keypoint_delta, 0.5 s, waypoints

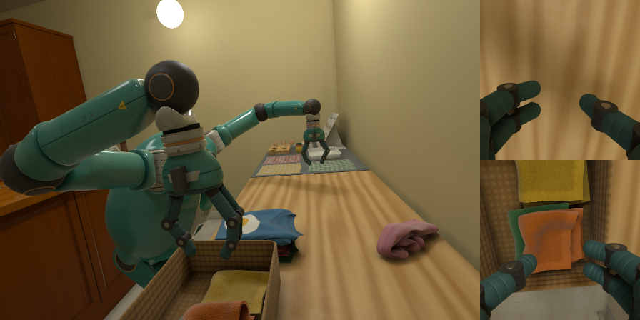R -73 193 361, 6 100 -1, 97 -6 -23, 43, tips 0 -30 146, 12 29 146, -12 29 146. L 305 257 1125, -1 100 0, 97 1 -23, 36, tips 0 27 145, 12 -26 147, -12 -26 147. Base. Camera 1156, -2 18 98, 99 12 0

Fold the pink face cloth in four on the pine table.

R611484570516502458525492532t500496500i500504500m500504500 L500500500495499501504499498t500500500i500500500m500499500 B500500500
